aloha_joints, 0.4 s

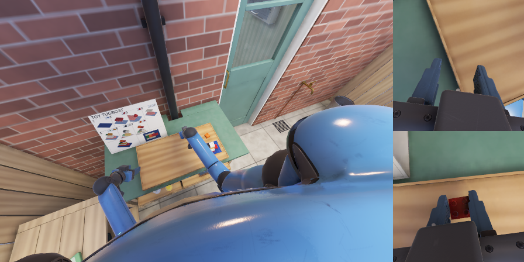R joints -12 6 86 -5 -57 9, 600 -126 88, 58 4 -81, 8 -100 0, 31. L joints 18 -13 114 26 -77 -49, 449 235 124, 50 -29 -82, -50 -87 0, 50. Torso joints 845. Base. Camera 96 -25 897, 50 -20 -84, -37 -93 0
[0.316, -0.235, 1.983, 0.458, -1.335, -0.850, 0.54, -0.201, 0.113, 1.500, -0.088, -0.992, 0.150, 0.33, 0.845, 0.000, 0.000, 0.000]

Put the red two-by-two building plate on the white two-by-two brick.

[0.316, -0.234, 1.982, 0.458, -1.335, -0.850, 0.54, -0.080, -0.082, 1.804, -0.039, -1.097, 0.067, 0.00, 0.845, 0.000, 0.000, 0.000]
